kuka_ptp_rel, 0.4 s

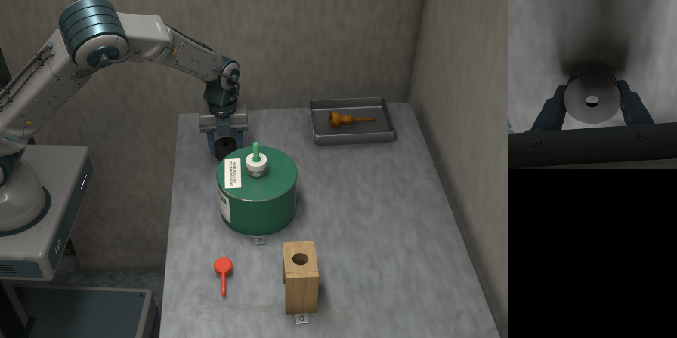R joints 3 41 40 105 -35 47 -41, 508 227 33, 0 0 -100, 99 11 0, 54. Torso joints 437. Camera 686 -873 993, -7 73 -68, 100 7 -3

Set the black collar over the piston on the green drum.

PTP_REL {A1 6.78, A2 -5.09, A3 9.69, A4 -3.95, A5 3.84, A6 11.09, A7 -21.33}
GRIP(44.2)
